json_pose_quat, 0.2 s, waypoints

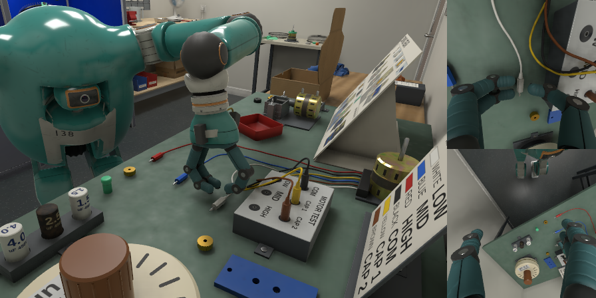R 355 -110 333, 0 0 -100, 0 100 0, 126, tips 0 -75 146, 12 74 147, -12 74 147. L 644 146 24, 22 5 -97, 89 40 22, 18, tips 0 18 129, 12 -17 131, -12 -17 130. Base. Camera 1033 -115 338, -75 50 -44, 53 84 5
{"right": {"position": [0.355, -0.110, 0.333], "rotation": [0.000, 0.000, 1.000, 0.000], "gripper": 0.126, "thumb": [0.000, -0.075, 0.146], "index": [0.012, 0.074, 0.147], "middle": [-0.012, 0.074, 0.147]}, "left": {"position": [0.644, 0.146, 0.024], "rotation": [0.078, 0.541, 0.834, 0.082], "gripper": 0.018, "thumb": [0.000, 0.018, 0.129], "index": [0.012, -0.017, 0.131], "middle": [-0.012, -0.017, 0.130]}, "base": [0.000, 0.000, 0.000]}

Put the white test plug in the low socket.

{"left": {"position": [0.645, 0.146, 0.012], "rotation": [0.073, 0.545, 0.832, 0.082], "thumb": [0.000, 0.019, 0.130], "index": [0.012, -0.018, 0.130], "middle": [-0.012, -0.017, 0.131]}}
